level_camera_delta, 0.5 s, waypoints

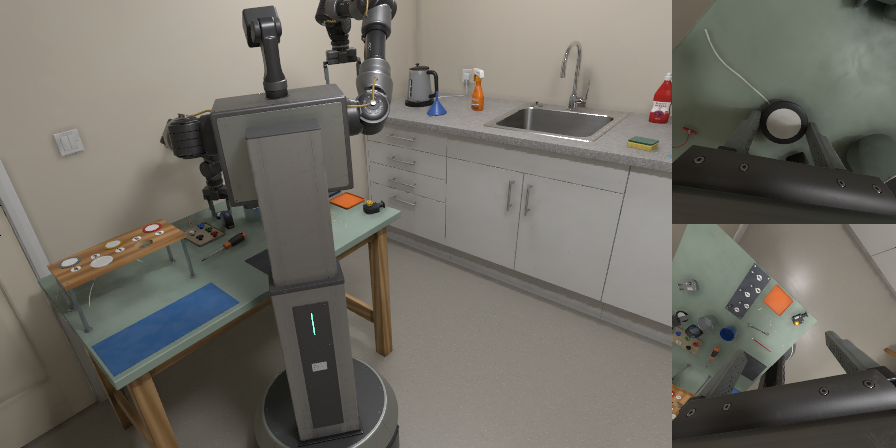R -5 355 1817, 0 100 0, 99 0 15, 110. L -582 847 1783, 0 100 0, 100 0 -10, 64. Base. Camera 870, -5 47 88, 100 10 0

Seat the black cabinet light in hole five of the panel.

L500467500500500500489 B500500500
